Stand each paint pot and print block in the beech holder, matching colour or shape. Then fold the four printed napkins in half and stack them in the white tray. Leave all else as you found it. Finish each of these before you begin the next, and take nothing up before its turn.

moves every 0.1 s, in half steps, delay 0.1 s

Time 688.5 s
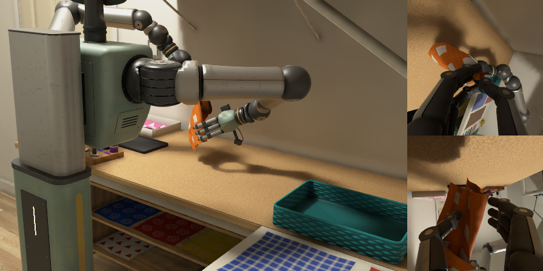C516 R502614659417544535461500408049t500466645i523532647m500532646r477532647e561553557 L497576676565574482571433480000t500505644i523503644m500488647r477504644e375515694

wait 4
R500498498
hold
hold
hold
Rt500503500i500497500m500497500r500496500
R497500496t500505500i500495500m500495500r500495500
R495500497i500495500r500495500
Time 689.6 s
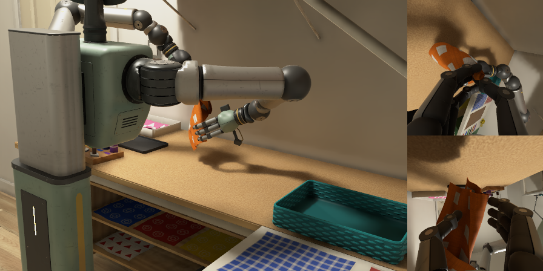C516 R502615659417544535461500408047t500467645i523531647m500531647r477531647e561553557 L497576676565574482571433480000t500505644i523503644m500488647r477504644e375515694

Rt500505500i500495500m500495500r500495500
R496498499t500505500i500495500m500495500r500495500
R496500499t500505500i500495500m500495500r500495500
R496500499t500505500i500495500m500495500r500495500
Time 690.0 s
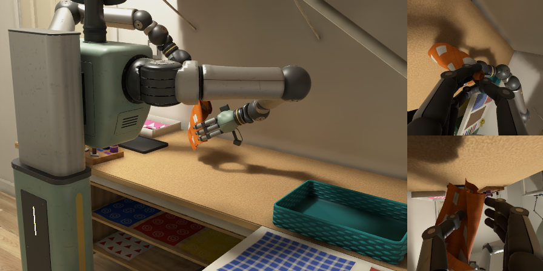C516 R502615659417544535461500408035t500472645i523525647m500525646r477525647e561553557 L497576676565574482571433480000t500505644i523503644m500488647r477504644e375515694

Rt500505500i500495500m500495500r500495500
Rt500505500i500495500m500495500r500495500
Rt500505500i500495500m500495500r500495500
Rt500505500i500495500m500495500r500495500
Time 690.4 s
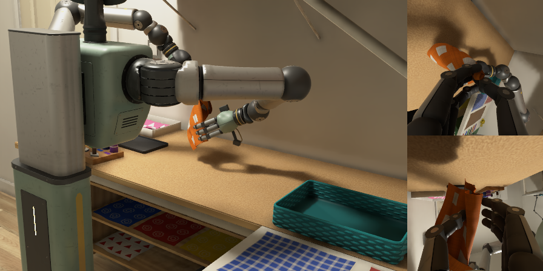C516 R501615659417544535461500408024t500478645i523519647m500519646r477519647e561553557 L497576676565574482571433480000t500505644i523503644m500488647r477504644e375515694

Rt500505500i500495500m500495500r500495500
Rt500505500i500495500m500495500r500495500
Rt500505500i500495500m500495500r500495500
Rt500505500i500495500m500495500r500495500
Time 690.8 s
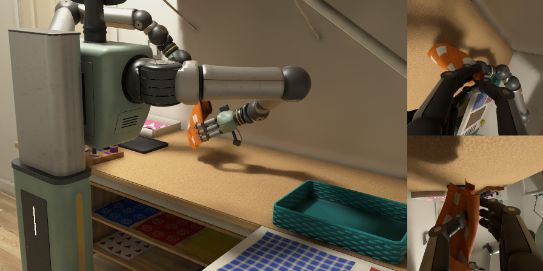C516 R501615659417544535461500408013t500483645i523513647m500514647r477513647e561553557 L497576676565574482571433480000t500505644i523503644m500488647r477504644e375515694

Rt500505500i500495500m500495500r500495500
Rt500505500i500495500m500495500r500494500
Rt500505500i500495500m500495500r500494500
Rt500505500i500495500m500495500r500494500
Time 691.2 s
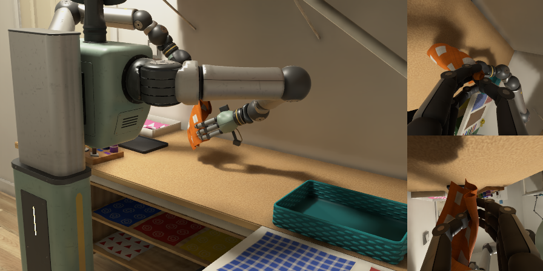C516 R501615659417544535461500408002t500489645i523508647m500508647r477507647e561553557 L497576676565574482571433480000t500505644i523503644m500488647r477504644e375515694

Rt500505500i500494500m500495500r500494500
Rt500506500i500494500m500493500
Rt500505499
Rt500508497i500497499m500493497r500496499
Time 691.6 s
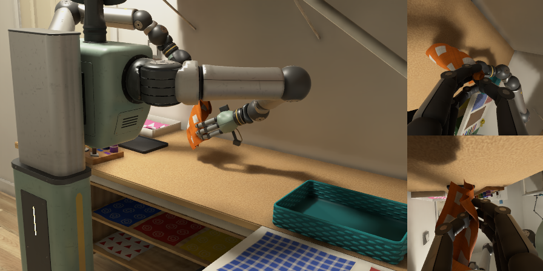C516 R501615659417544535461500408000t500490647i523502647m500507649r477501647e561553557 L497576676565574482571433480000t500505644i523503644m500488647r477504644e375515694

Rt500514494i500495497m500489495r500494497
Rt500517491i500493496m500487494r500493496
Rm500487494
Rt500516492
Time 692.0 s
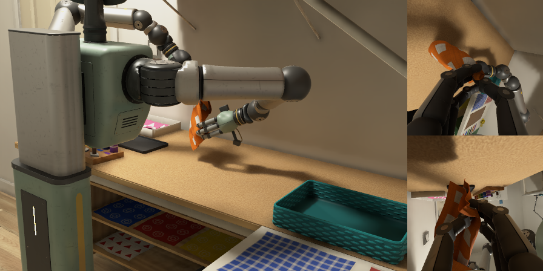C516 R501615659417544535461500408000t500492646i523496644m500509649r477496644e561553557 L497576676565574482571433480000t500505644i523503644m500488647r477504644e375515694

Ri500499500r500498499
hold
Rt500514493
hold
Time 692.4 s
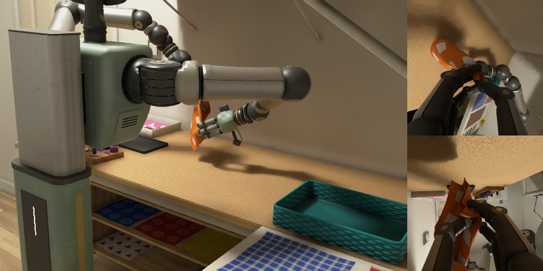C516 R501615659417544535461500408000t500493645i523494644m500510649r477495644e561553557 L497576676565574482571433480000t500505644i523503644m500488647r477504644e375515694

hold
hold
hold
hold
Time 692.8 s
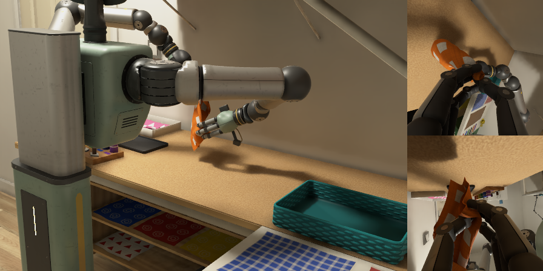C516 R501615659417544535461500408000t500493645i523494644m500510649r477495644e561553557 L497576676565574482571433480000t500505644i523503644m500488647r477504644e375515694

hold
hold
hold
hold
hold
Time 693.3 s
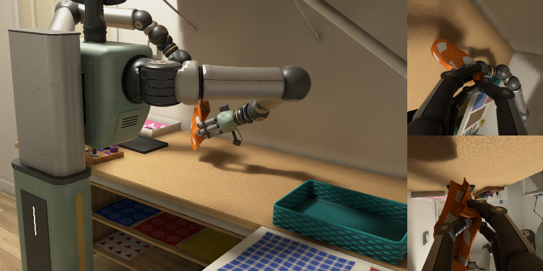C516 R501615659417544535461500408000t500493645i523494644m500510649r477495644e561553557 L497576676565574482571433480000t500505644i523503644m500488647r477504644e375515694

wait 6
Rt500510495i500502500m500489496r500501500
Rt500506495i500503500m500497498r500503500
Ri500503500r500503500
Rt500506495i500503500r500503500
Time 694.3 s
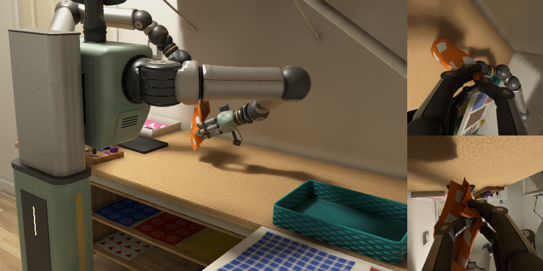C516 R501615659417544535461500408000t500494645i523496644m500511649r477496644e561553557 L497576676565574482571433480000t500505644i523503644m500488647r477504644e375515694

Rt500506496i500503500m500494498r500503500
Ri500503500r500503500
Ri500504500r500504500
Ri500504501r500504501
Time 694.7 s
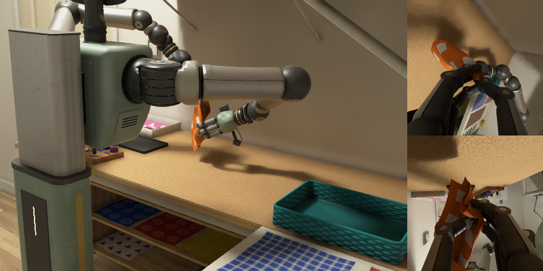C516 R501615659417544535461500408000t500496642i523499644m500512649r477500644e561553557 L497576676565574482571433480000t500505644i523503644m500488647r477504644e375515694

Ri500505501r500505501
Ri500505501r500505501
Ri500505501r500505501
Ri500506501r500505501
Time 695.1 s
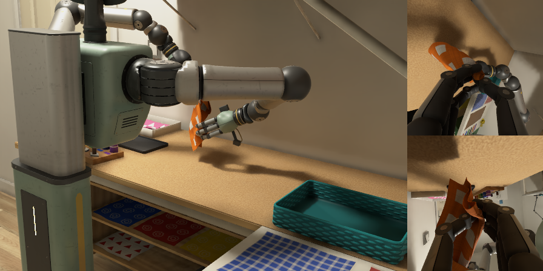C516 R501615659417544535461500408000t500496642i523504645m500512649r477505645e561553557 L497576676565574482571433480000t500505644i523503644m500488647r477504644e375515694

Ri500506501r500505501
Ri500506502r500505501
Ri500504501
R500498498500502498500 L498500498500498500500
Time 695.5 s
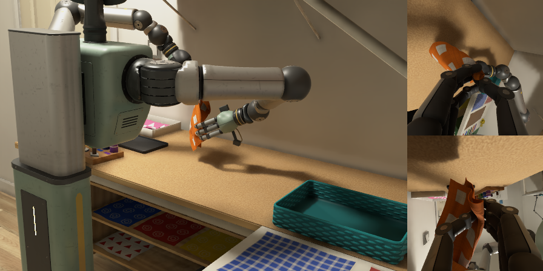C516 R501615659417544535461500408000t500496642i523511646m500512649r477511646e561553557 L497576676565574482571433480000t500505644i523503644m500488647r477504644e375515694

R501496496499504494500 L496502501502494502500
R507494493498506488500 L494504503503488504500
R511494492495510482500 L492506501501482504500
R513494490495512480500 L492508501501480504500
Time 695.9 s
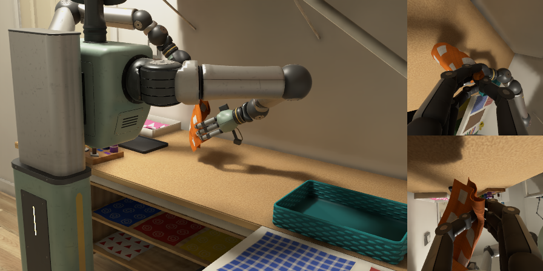C516 R502615658420548537459501409000t500496642i523513647m500512649r477513647e561551555 L497577677564575485573434483000t500505644i523503644m500488647r477504644e375514694

R513492490495512480500e500468486 L493510505501480504500
R513492492495512479500 L495512505501480506500
R513490492495512479500 L493512505501478506500
R513488492495512479500 L492510503501478506500
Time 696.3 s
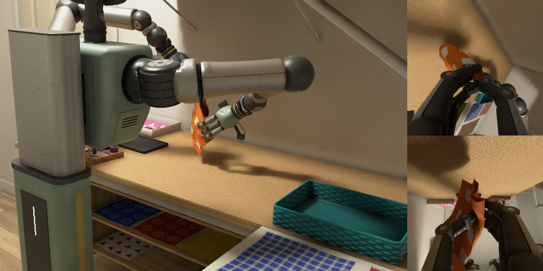C516 R506614657432561542451505413000t500496642i523513647m500512649r477513647e561545551 L496579678563578495577437495000t500505644i523503644m500488647r477504644e376513693

R515488492495512479500 L492510503501478504500e517484491
R517486491495512479500 L493510505501478504500
R517484491495512479500 L493508505501478506500
R515482494495510479500 L493510505501480506500
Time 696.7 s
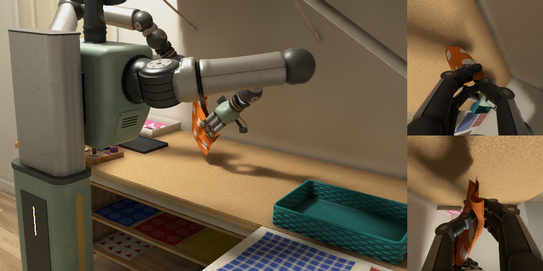C516 R510612655447572545444511418000t500497642i523513647m500512649r477513647e561539548 L495582679560580506579440508000t500505643i523503644m500488647r477504644e379510691

R514482496495510477500 L493510505499480504500
R512482496495512477500 L493512505499478504500
R512480498495512479500 L492512503499478506500
R512478498495510479500 L493510505499478506500
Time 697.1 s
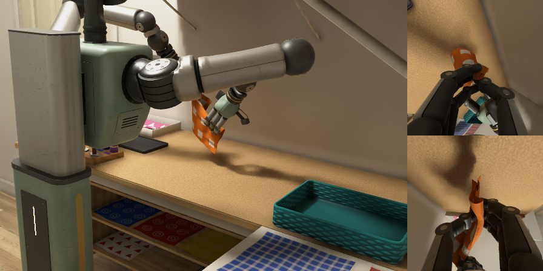C516 R514609654464581546439518423000t500497642i523513647m500512649r477513647e559533549 L493584681555582514579443521000t500505643i523503644m500488647r477504644e384508690

R510476501495508477500 L493510505499478504500
R508476501495508477500 L493510505499478504500
R508476503495510479500 L493510505499478506500
R507476503495510479500e479456535 L493510505499478506500
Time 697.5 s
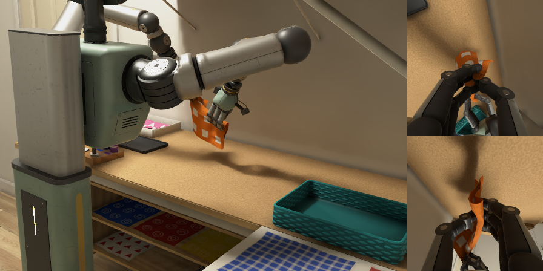C516 R517604654482587545437525426000t500497641i523513647m500512649r477513647e557526553 L492587682549585522577447535000t500505643i523503644m500488647r477504644e389506689

R505478505493510477500 L495510505499478504500
R505478505493508477500 L493510505499478504500
R503478508493508477500 L491512507497478505500
R501478508493508477500 L493512505497478505500
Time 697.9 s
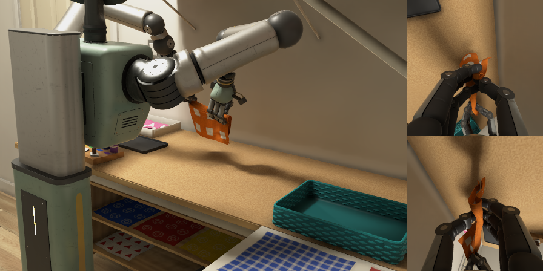C516 R519600655500591542437533429000t500497641i523513647m500512649r477513647e552516561 L491590684541587528572450548000t500505643i523503644m500488647r477504644e395505687

R499480510493508477500 L493510505497478505500
R499482510495506479500 L495510505497480505500e525496490
R499484508495506479500 L495510505498480502500
R499484506493506483500 L495506505498482502500
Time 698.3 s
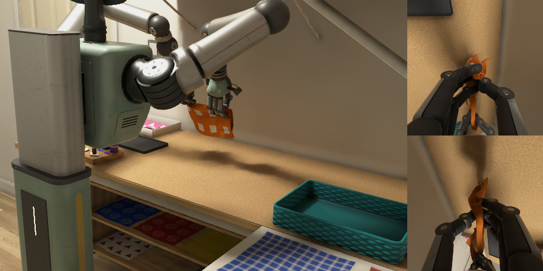C516 R520596658518591537439540431000t500497641i523513647m500512649r477513647e545508571 L489593685533589531565454561000t500505643i523503644m500488647r477504644e400504685

R499488504496504488500 L494504503498488502500
R498494502499502492500 L496504501498492502500
R500496498499502496500
hold
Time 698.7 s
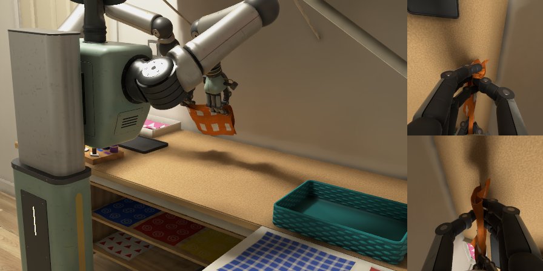C516 R521594659528590534441544432000t500497641i523513647m500512649r477513647e539504577 L489594686529590533559456568000t500505643i523503644m500488647r477504644e403504684

hold
hold
hold
hold
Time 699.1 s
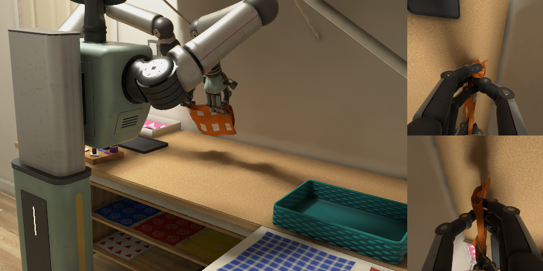C516 R521593659529590534441544432000t500497641i523513647m500512649r477513647e539504577 L489594686528590533559456568000t500505643i523503644m500488647r477504644e403504684

hold
hold
hold
L500498498
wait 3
Lt500495496i500497500m500508497r500497500
hold
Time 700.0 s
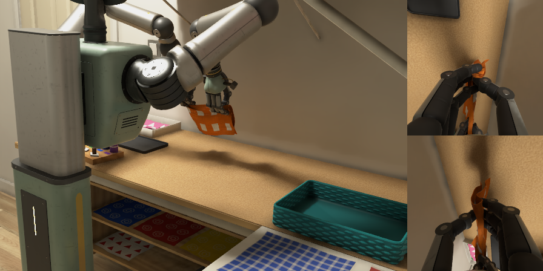C516 R521593659529590534441544432000t500497641i523513647m500512649r477513647e539504577 L489594686528590533559456568000t500505643i523503644m500488647r477504644e403504684

Li500497500r500497500
Li500496500r500497500
Li500496501r500496500
Li500495501r500496501
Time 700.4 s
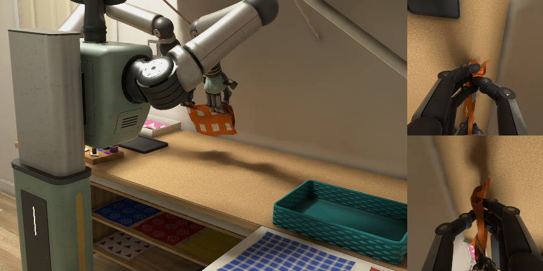C516 R521593659529590534441544432000t500497641i523513647m500512649r477513647e539504577 L489594686528590533559456568000t500505642i523499644m500488647r477501644e403504684

Li500495501r500495501
Li500495501r500495501
Li500494501r500495501
Li500494502r500494502
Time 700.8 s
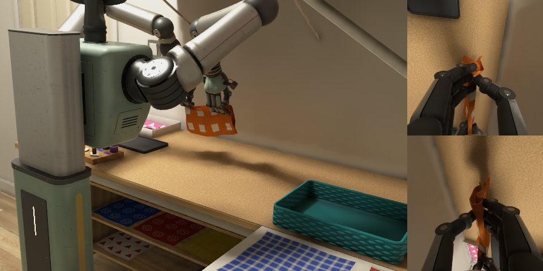C516 R521593659529590534441544432000t500497641i523513647m500512649r477513647e539504577 L489594686528590533559456568000t500505642i523493645m500488647r477496644e403504684

Li500495501r500494502
Lr500494502
Lr500494501
Lr500495501
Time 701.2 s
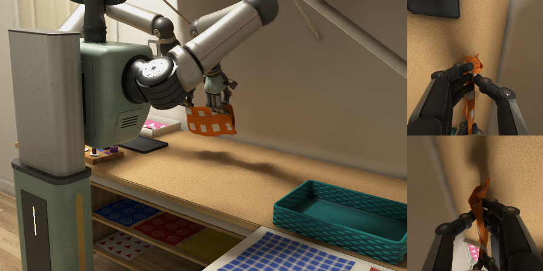C516 R521593659529590534441544432000t500497641i523513647m500512649r477513647e539504577 L489594686528590533559456568000t500505642i523488646m500488647r477492645e403504684

hold
hold
hold
hold
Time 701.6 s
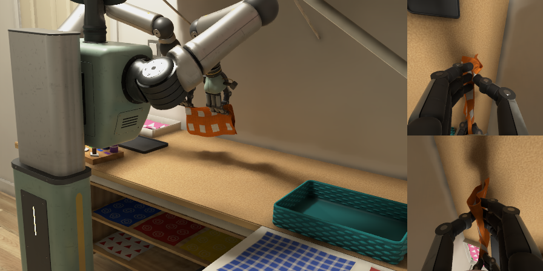C516 R521593659529590534441544432000t500497641i523513647m500512649r477513647e539504577 L489594686528590533559456568000t500505642i523488646m500488647r477490645e403504684

hold
hold
hold
hold
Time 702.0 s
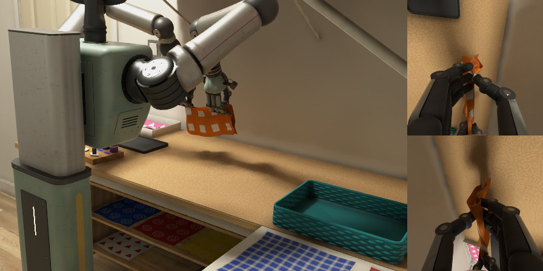C516 R521593659529590534441544432000t500497641i523513647m500512649r477513647e539504577 L489594686528590533559456568000t500505642i523488646m500488647r477490645e403504684

hold
hold
hold
hold
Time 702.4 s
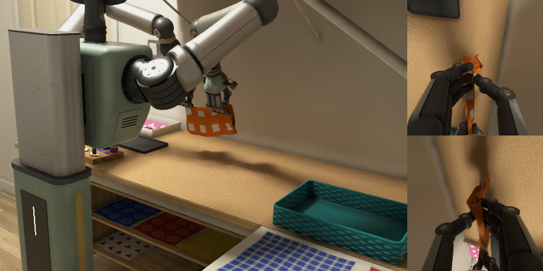C516 R521593659529590534441544432000t500497641i523513647m500512649r477513647e539504577 L489594686528590533559456568000t500505642i523488646m500488647r477490645e403504684

hold
hold
hold
hold
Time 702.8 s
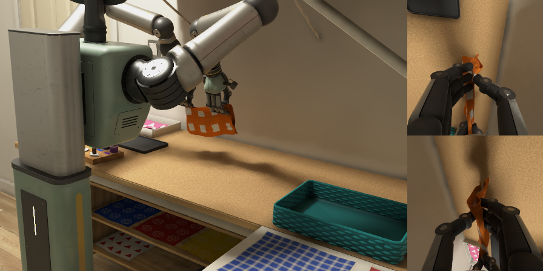C516 R521593659529590534441544432000t500497641i523513647m500512649r477513647e539504577 L489594686528590533559456568000t500505642i523488646m500488647r477490645e403504684

hold
hold
R495496497498500498500 L497504496495500497500
R491492495493500497500 L495508493491502493500
R487488496491500495500e472478518 L491514491485502492500
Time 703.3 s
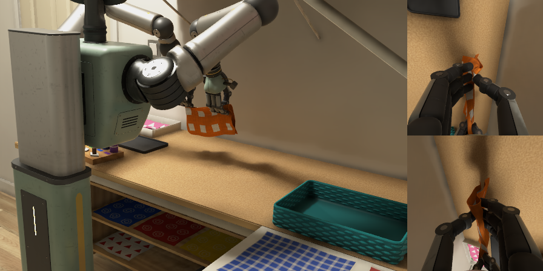C516 R521593658529590533441544432000t500497641i523513647m500512649r477513647e538504578 L489595686529590532558457569000t500505642i523488646m500488647r477490645e403505685

R487486494489500494500e464470519 L490518489480502489500
R485486492489500492500e461472522 L490520487478500487500
R485486492489500494500e461474522 L492520487478500489500
R487486492489500494500e460474520 L494520487478502489500
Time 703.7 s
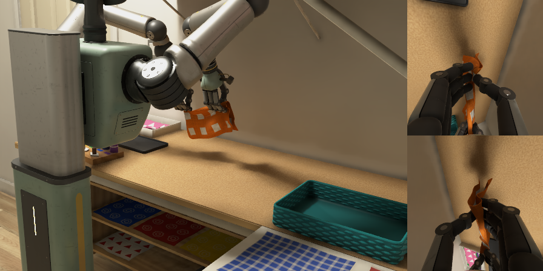C516 R518591657533591526443541429000t500497641i523513647m500512649r477513647e531498581 L487599684536591520555462574000t500505642i523488646m500488647r477489646e394511691

R489486492487500494500e458476520 L496518486478504489500
R489486492487502494500e458478520 L496520484478504487500
R487486492489502494500e458480518 L495520482480504487500
R487486492489500494500e458482516 L495518482480502489500
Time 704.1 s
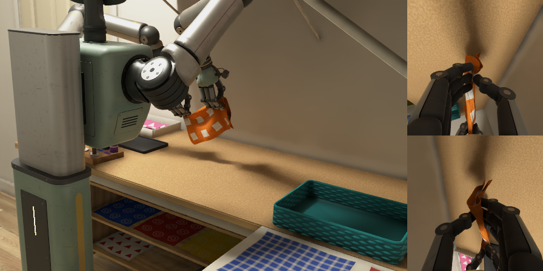C516 R516588656538591517445537425000t500497641i523513647m500512649r477513647e522492585 L487603681545589504554470578000t500505642i523488646m500488647r477489646e385519696

R487486492489500494500e456482516 L499516482478502489500
R489486492489502494500e456482518 L501516482478504489500
R489486492489502494500e454484519 L501516482480506487500
R486488490489500494500e454486517 L501516480480504487500
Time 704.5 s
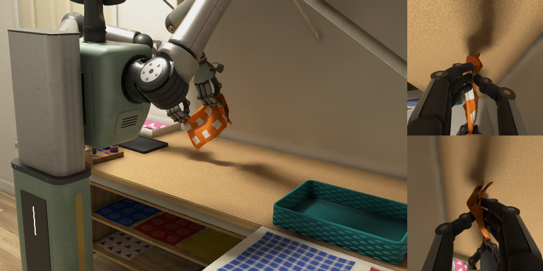C516 R513585654543590509446534423000t500497641i523513647m500512649r477513647e513488588 L487608677552585489554478581000t500505642i523488646m500488647r477489646e378527699

R486486490489500492500e452488515 L503514477480504487500
R488486490489502492500e452490515 L505512477480506487500
R491486491489502494500e452492515 L507512477480506487500
R489486492487502494500 L506512475480506487500
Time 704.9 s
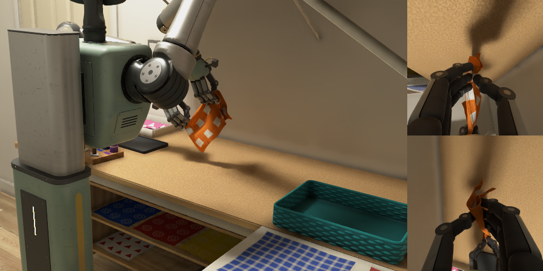C516 R511583652548588501447530420000t500497641i523513647m500512649r477513647e502485591 L487611673560576475555485582000t500505642i523488646m500488647r477489646e372536701

R489486492489502494500 L506512475480506489500
R489488492489502494500e460500516 L508510473482506486500
R490488489489502494500e451498513 L510508472482506486500
R488488490491502493500e451496511 L508508475482506486500
